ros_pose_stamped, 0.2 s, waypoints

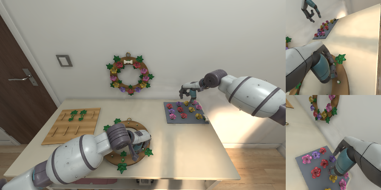R 820 -296 138, 1 1 -100, 87 50 1, 34, tips 21 20 153, 22 95 154, 8 54 93. L 540 3 14, 0 0 -100, -72 70 0, 1, tips 25 -42 133, 27 -71 136, 9 -54 88. Base. Head 0 38. Camera 195 0 669, 79 0 -62, 0 -100 0
right_pose: {position: {x: 0.8205, y: -0.2960, z: 0.1382}, orientation: {x: 0.500, y: 0.866, z: 0.004, w: 0.002}}
right_gripper: {position: 0.0341}
right_thumb: {thumb_x: 0.0215, thumb_y: 0.0204, thumb_z: 0.1535}
right_index: {index_x: 0.0218, index_y: 0.0953, index_z: 0.1544}
right_middle: {middle_x: 0.0083, middle_y: 0.0544, middle_z: 0.0927}
left_pose: {position: {x: 0.5397, y: 0.0031, z: 0.0141}, orientation: {x: 0.390, y: -0.921, z: 0.000, w: 0.002}}
left_gripper: {position: 0.0006}
left_thumb: {thumb_x: 0.0246, thumb_y: -0.0418, thumb_z: 0.1332}
left_index: {index_x: 0.0269, index_y: -0.0715, index_z: 0.1358}
left_middle: {middle_x: 0.0088, middle_y: -0.0540, middle_z: 0.0883}
base: {forward: 0.0000, left: 0.0000, turn_left: 0.000}
head: {pan: 0.000, tilt: 0.665}

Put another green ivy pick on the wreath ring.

right_pose: {position: {x: 0.8205, y: -0.2960, z: 0.1381}, orientation: {x: 0.500, y: 0.866, z: 0.004, w: 0.002}}
right_gripper: {position: 0.0336}
right_thumb: {thumb_x: 0.0212, thumb_y: 0.0204, thumb_z: 0.1535}
right_index: {index_x: 0.0217, index_y: 0.0953, index_z: 0.1544}
right_middle: {middle_x: 0.0083, middle_y: 0.0551, middle_z: 0.0930}
left_pose: {position: {x: 0.5398, y: 0.0031, z: 0.0139}, orientation: {x: 0.390, y: -0.921, z: -0.001, w: 0.002}}
left_gripper: {position: 0.0036}
left_thumb: {thumb_x: 0.0246, thumb_y: -0.0395, thumb_z: 0.1331}
left_index: {index_x: 0.0269, index_y: -0.0737, index_z: 0.1358}
left_middle: {middle_x: 0.0088, middle_y: -0.0540, middle_z: 0.0889}
